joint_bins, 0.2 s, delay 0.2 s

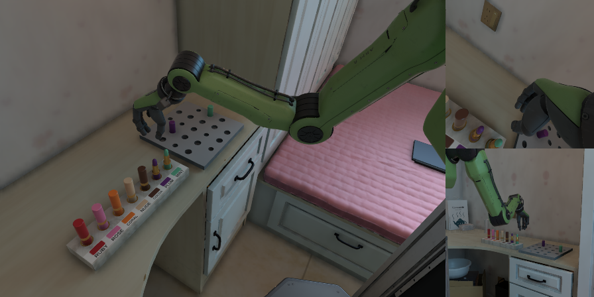R joints 21 13 90 -76 21, 593 -276 129, 0 1 -100, 93 -37 0, 25, tips 15 27 124, 23 67 125, 7 67 125, -10 41 66. Torso joints 767. Camera 370 276 601, 5 -74 -67, -99 -12 6

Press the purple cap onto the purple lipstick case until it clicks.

132 143 108 133 154 67 128 128 128 128 128 128 128 128 128 128 128 128 128
